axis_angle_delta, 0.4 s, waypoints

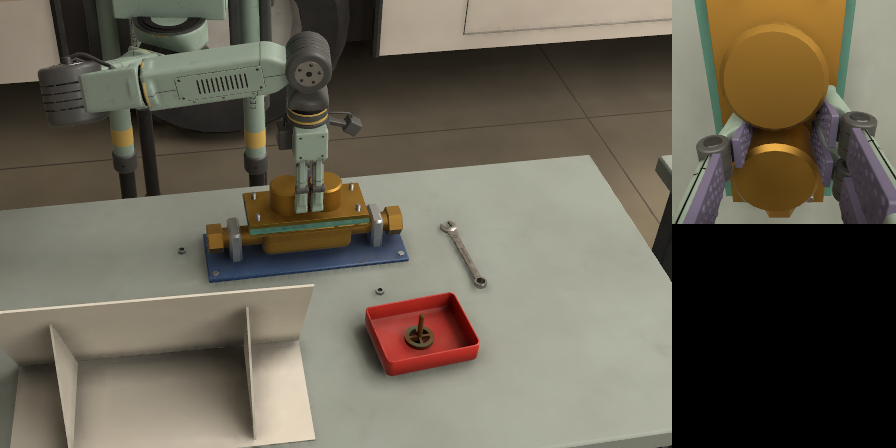R 558 248 129, 0 0 -100, 99 17 0, 40. Base. Camera 1814 242 1130, -76 3 -65, 2 100 3

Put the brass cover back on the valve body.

position: -0.1 -0.1 0.0; rotation: -0.82 0.55 -0.19 0.1; gripper: 5.8
base: 0.0 0.0 0.0
